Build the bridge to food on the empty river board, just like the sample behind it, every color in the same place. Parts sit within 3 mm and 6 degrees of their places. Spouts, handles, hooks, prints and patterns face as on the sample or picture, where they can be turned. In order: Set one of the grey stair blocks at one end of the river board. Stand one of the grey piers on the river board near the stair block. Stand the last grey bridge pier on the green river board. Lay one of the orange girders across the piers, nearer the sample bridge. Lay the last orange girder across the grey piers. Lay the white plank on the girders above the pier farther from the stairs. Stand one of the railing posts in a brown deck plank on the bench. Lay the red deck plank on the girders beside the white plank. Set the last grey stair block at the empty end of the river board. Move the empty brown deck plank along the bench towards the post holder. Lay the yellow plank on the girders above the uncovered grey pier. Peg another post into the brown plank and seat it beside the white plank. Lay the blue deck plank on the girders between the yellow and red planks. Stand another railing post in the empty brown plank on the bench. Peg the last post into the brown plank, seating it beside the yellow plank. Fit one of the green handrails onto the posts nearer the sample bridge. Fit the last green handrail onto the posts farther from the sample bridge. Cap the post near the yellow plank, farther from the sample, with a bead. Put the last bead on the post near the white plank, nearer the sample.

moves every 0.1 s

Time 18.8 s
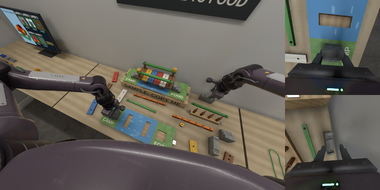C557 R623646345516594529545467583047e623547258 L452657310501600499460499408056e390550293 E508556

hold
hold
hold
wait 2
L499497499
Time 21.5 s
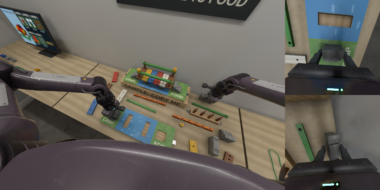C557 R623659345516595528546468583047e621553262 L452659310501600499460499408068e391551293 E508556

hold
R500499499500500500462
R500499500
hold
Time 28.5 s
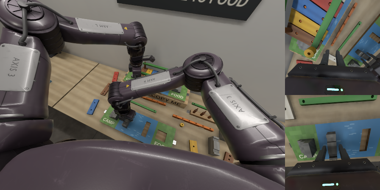C557 R475651300500600501592501460042e542552300 L491621356500600500505500400021e435527311 E508556

R511480499500499500505 L501501497501500500500
R526486500500497500500 L500504494503500499500
R541491501500496500500 L500508489506500498500
R552495501500495500500e548489500 L502512484509500497500
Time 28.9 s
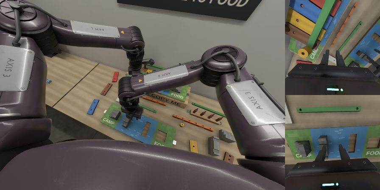C557 R489645301500600501594501465043e554547301 L490624353502600507505506400021e431528310 E508556

R558496501500494500500e553487496 L502513480510500496500
R560497501499494499500e554489492 L501513480510500496500
R560498501499494499500e553490487 L501511483509500496500
R561498501500494500500 L501508487506500497500
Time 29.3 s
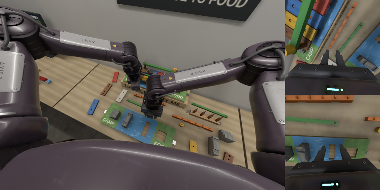C557 R515645302500600501596500474047e577543297 L491630345508597521506520402021e422530309 E508556

R561497502500494500500 L501505492503501499500
R561497502500494499500
R560497502500494499500 L501499499501500500500
R560497501500494500500e544493463 L500499499
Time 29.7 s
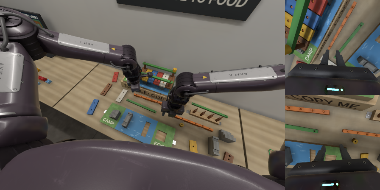C557 R542643304500600501599501483047e601539285 L491631344509597523506522403021e421531308 E508556

R560497501500494500500e540494460
R559497501500493499500e537506459
R560497502499493499500e535511457
R560498502499494500500e527507458
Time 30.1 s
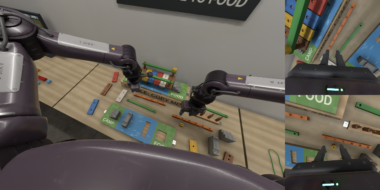C557 R568642305499600500600501493047e619540265 L491631344509597523506523403021e420531309 E508556

R560498502500494499500
R559497502500494499500e517511464
R557496501500494499500
R553497500500494499500
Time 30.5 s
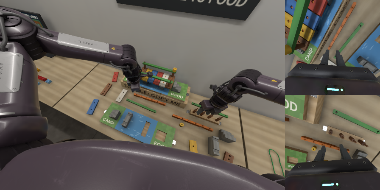C557 R594641306500600500600500502047e627544247 L491631344509597523506522403021e420531309 E508556

R543498501500495499500
R529498501500497500500
R515498501500498500500
R505498500
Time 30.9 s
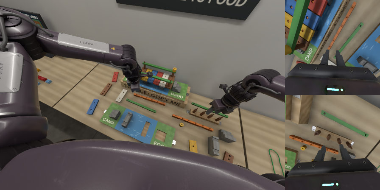C557 R606641307499600500600501506047e628546241 L490631344509597523506522403021e420531309 E508556

hold
hold
hold
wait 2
R497499499
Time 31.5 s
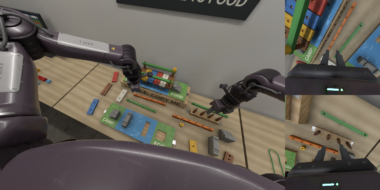C557 R606641307499600500600501506047e629546241 L491631344509597523506522403021e420531309 E508556

hold
hold
hold
B500502497
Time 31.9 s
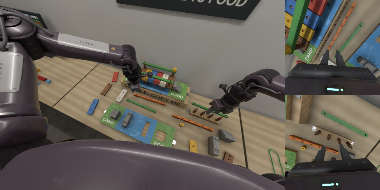C557 R605641307499600500600501506047e629546241 L491631344509597523506522403021e420531309 E508556

B500507486
B499515471
B499524456
B499530444
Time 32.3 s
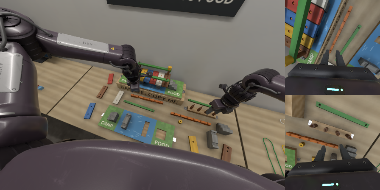C557 R605641307499600500600501506047e629545244 L490631344509597523506522403021e418531307 E508556

R497498499 B499534436
B499536433
B500535434
B500533438
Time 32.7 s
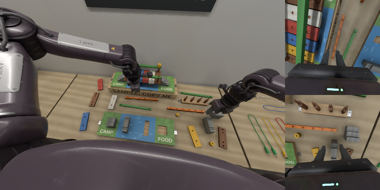C557 R606641307500600500600500506047e629546242 L491631345509597523506522403021e420531309 E508556

B500528447
B500521459
B500513474
hold
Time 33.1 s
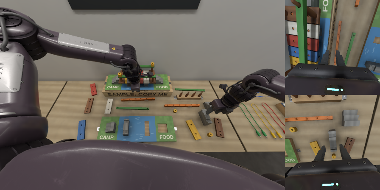C557 R606641307500600500600500506047e630546242 L491631344509597523506522403021e421531309 E508556

hold
hold
hold
hold
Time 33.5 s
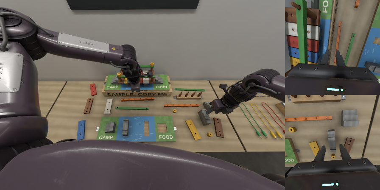C557 R605641307499600500600501506047e628546241 L490631344509597523506522403021e420531309 E508556

hold
hold
hold
hold
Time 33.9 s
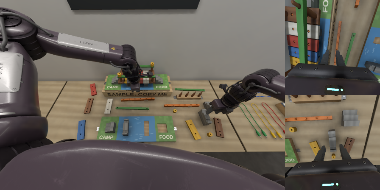C557 R606641307499600500600501506047e629546241 L491631344509597523506522403021e420531309 E508556

R499506499
R499514499
R499522499
R499527499e499511509
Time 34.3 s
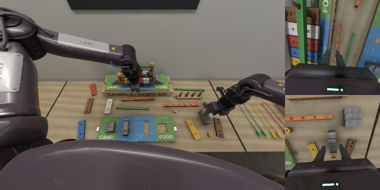C557 R606649307500600500600500506047e628547243 L491631344509597523506522403021e420531309 E508556

R499525499e499513508
R499521498e499511507
R499517499
R499513499500500499460
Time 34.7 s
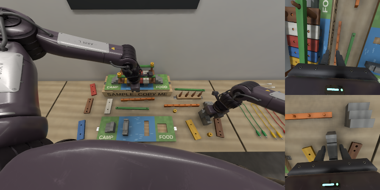C557 R605658307500600500600500506047e628551246 L490630344509597523506522403021e420531309 E508556

R499506499501500499460
R499501499501500500460
hold
hold
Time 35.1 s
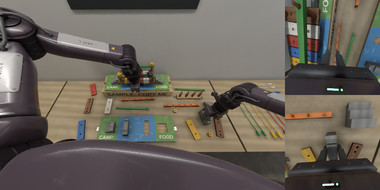C557 R606659307500600500600500506030e628552246 L491630344509597523506522403021e420531309 E508556

R499499499500500500467
R499498499
R497492499
R493485498
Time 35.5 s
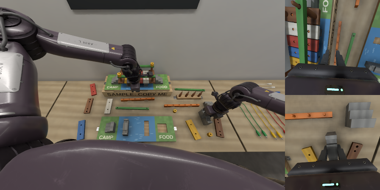C557 R605657306500600500600500506030e628552246 L490630344509597523506522403021e420531309 E508556

R479482496
R464482493
R452485491
R444489490500501500500
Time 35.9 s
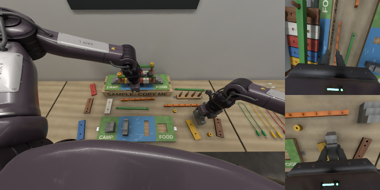C557 R588650304500600501600500506030e627550247 L490630344509597523506522403021e420531309 E508556

R441493489e488497532
R441495489499501500500
R441497489
R440499489500501500500
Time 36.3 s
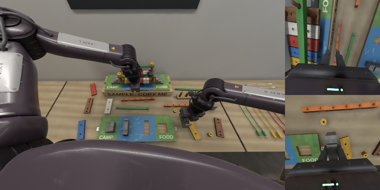C557 R562649299501600500600499505030e621550262 L491630344509597523506522403021e420531309 E508556

R440499489
R440499489500501501500e464503545
R440499489500502501500
R441499489e451503541
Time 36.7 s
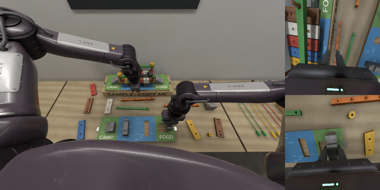C557 R536649294500600500600500503030e605552282 L491630344509597523506522403021e420531308 E508556

R441499488e445497539
R442499489500501500500e442498534
R448501490e450506524
R456503491e456503517
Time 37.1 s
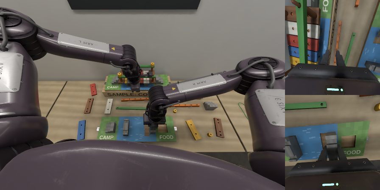C557 R512650289501600500600500502030e581553297 L491631344509597523506522403021e421531308 E508556

R472505494e468497510
R486507496e481497505
R495504498501501501500e492498502
R500501499
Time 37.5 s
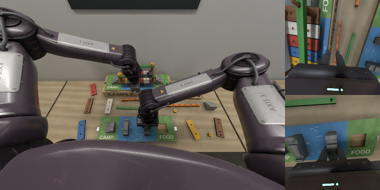C557 R506652288500600500600500501030e571551300 L491631344509597523506522403021e421531308 E508556

hold
hold
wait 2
R502499499
hold
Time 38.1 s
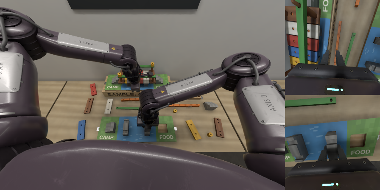C557 R506652288500600500600500501030e571551299 L491631344509597523506522403021e421531308 E508556

hold
hold
R501501499
R501503499
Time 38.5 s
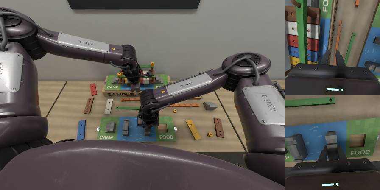C557 R506652288500600500600500501030e571552299 L491631344509597523506522403021e421531308 E508556

R501504499
R501504499
R501504499
R501503499
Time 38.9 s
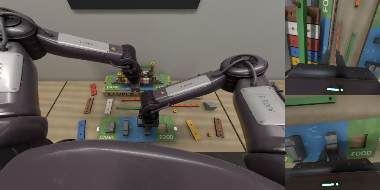C557 R506655288500600500600500501030e571553299 L491631344509597523506522403021e421531308 E508556

R501503499
R501504499
R501504499
R501504499
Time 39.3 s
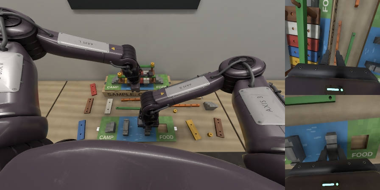C557 R507656289500600501600500501030e571554299 L491631344509597523506522403021e421531309 E508556

R501503499
hold
hold
R501500499500500500512 L499508498501500503500
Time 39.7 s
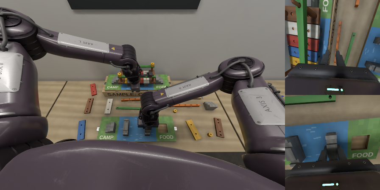C557 R507657289500600500600500501030e571555299 L491631344508597523506523403021e421531309 E508556

L498518498501499506500
L499529499501499507500
L499538499501499506500
L499542498
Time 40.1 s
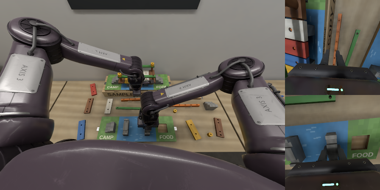C557 R506657289500600500600500501030e571555299 L490646344499597524505524403021e429537312 E508556

L500542499
L500535499
L500527498e503525503
L501520499e501522502
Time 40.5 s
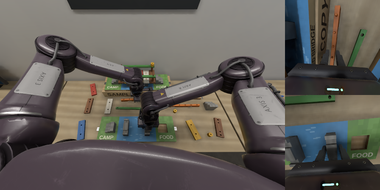C557 R507657288500600500600500501042e571555299 L490659344499597524505524403021e432548314 E508556

L500516499500500500479e503516502
L500509499
hold
hold
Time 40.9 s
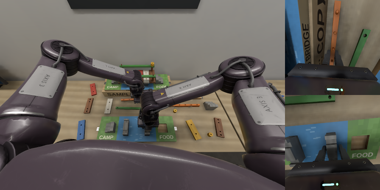C557 R507657288500600500600500501042e571554299 L490664344499597524505524403013e432551314 E508556

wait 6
L501499499
hold
hold
hold
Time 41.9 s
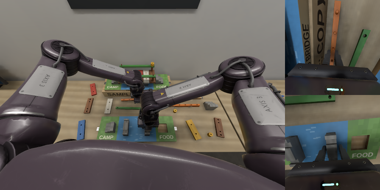C557 R507657288500600500600500501042e571554299 L490664344499597524505524403013e432551314 E508556

R500491499 L500489498
R501482499 L501478499
R501478499 L501470499
R503478500500502500500 L500467498
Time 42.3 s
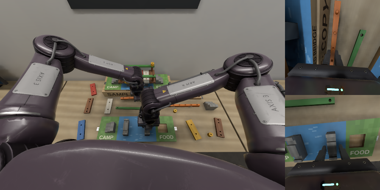C557 R507650289500600500600500501042e572551299 L490656344499597524505524403013e430546314 E508556

R512483506500508500500 L500465499
R523489514500515500489 L500465499
R535494521500522500500 L500468499
R544497526500529500500 L501473496
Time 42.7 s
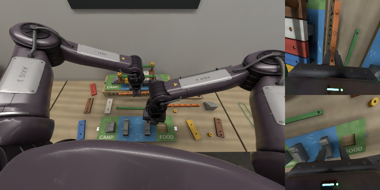C557 R516645295500600500598500479042e584548295 L490641344499597524505524403013e427538312 E508556

R548499528500532500500e541498479 L501483484498500501500
R549500529500532499500e535498479 L500492470496501500500
R548500529500532499500e531499479 L499501455494501500500
R547500529500532500500e527501479 L499506443492501500500
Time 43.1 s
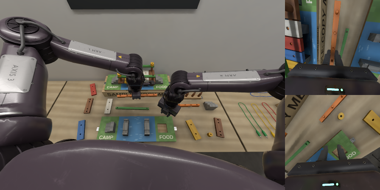C557 R537645308500600500576500435031e601547286 L490637331499598519504519402013e424536311 E508556

R547499529500532500500e524502480 L499508438491502500500
R548500529500532500500e517502484 L499508437490502500500
R547502529500531499500 L499509443491501500500
R545506528500530499500 L499511452493501500500
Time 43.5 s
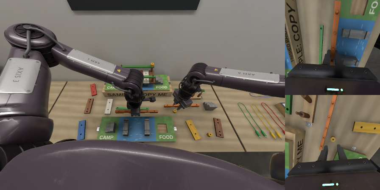C557 R559647322500600499535499406031e610549278 L490642305500600505502505400013e425540312 E508556

R537515523501526500500 L499513468495501500500
R529522518501520500500 L499512483
R519522511500512499500 L499507493499500500500
R509516506500506499500
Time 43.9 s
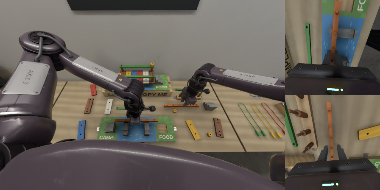C557 R572655330500600499505499400031e611553277 L489646296499600501501501400013e426544313 E508556

R502508502501503500500
R499502499501501500500
hold
hold
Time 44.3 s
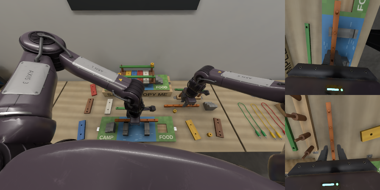C557 R573658331500600500502500400031e611555277 L490646296500600501501501400013e427544313 E508556

hold
hold
R498498499 L499500500
R497498499 L498500500
hold
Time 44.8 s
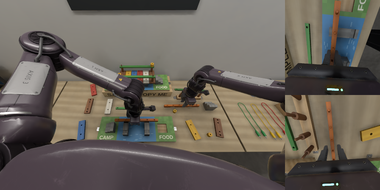C557 R573657331500600500502500400031e611555277 L489647296499600501501501400013e426544313 E508556

L499500499
hold
hold
L499501499
L499503498499500500500
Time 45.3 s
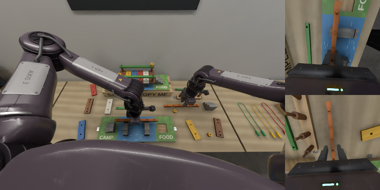C557 R573657331500600500502500400031e611555277 L489647296499600501501501400013e426545313 E508556

L499504498498499500500
L499505498
L499505499
L499505499
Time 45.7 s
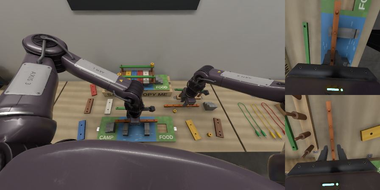C557 R573657331500600500502500400031e611555277 L489649296499600499502499400013e426546313 E508556

L499505499
L500505499
L500505499
L499505499
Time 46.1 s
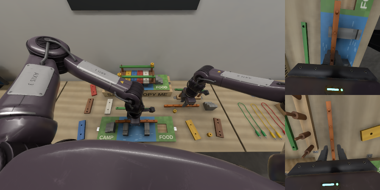C557 R573657331500600500502500400031e611555277 L489652296499600499502499400013e427548313 E508556

L499504499
L499502499
L499501499
hold
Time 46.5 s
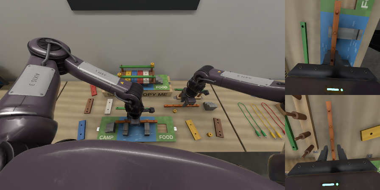C557 R573657331500600500502500400031e611555277 L489653296500600499502499400013e427549314 E508556

hold
R500507500 L499501499500500500513
R500515500
R500518499
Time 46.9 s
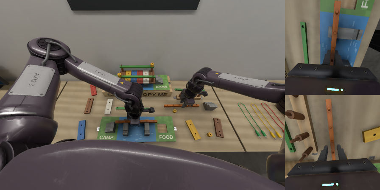C557 R573662331500600500502500400031e610556278 L489653296500600499502499400013e426549314 E508556

R500516499500500500469
R499509498
hold
R499499499
